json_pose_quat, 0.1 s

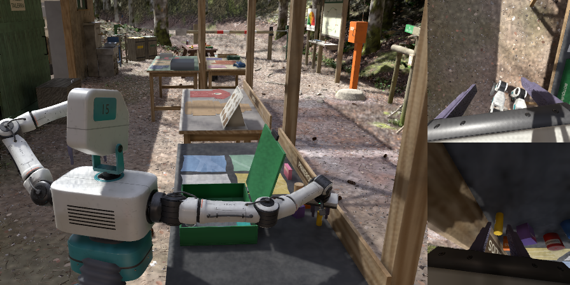R 516 -741 51, 59 -4 -81, 8 100 0, 43. L 380 270 258, 0 0 -100, 50 -87 0, 128. Base. Camera -1057 -645 903, 92 22 -33, 24 -97 1
{"right": {"position": [0.516, -0.741, 0.051], "rotation": [0.309, 0.039, 0.950, -0.011], "gripper": 0.043}, "left": {"position": [0.380, 0.270, 0.258], "rotation": [0.001, -0.966, -0.257, -0.002], "gripper": 0.128}, "base": [0.000, 0.000, 0.000]}

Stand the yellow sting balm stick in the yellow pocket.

{"right": {"position": [0.518, -0.741, 0.049], "rotation": [0.309, 0.039, 0.950, -0.012]}}
